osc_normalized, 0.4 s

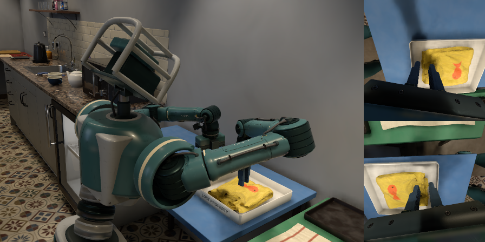R 444 -125 955, 9 1 -100, -98 -19 -9, 21. L 443 59 952, 8 1 -100, 97 -23 8, 21. Base. Camera -380 -802 1507, 58 75 -31, 80 -60 5

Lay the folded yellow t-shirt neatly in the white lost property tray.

[0.026, 0.014, -0.026, 0.000, -0.001, -0.014, 0.56, 0.021, -0.023, -0.024, -0.001, 0.007, 0.021, 0.56, 0.000, 0.000, 0.000]
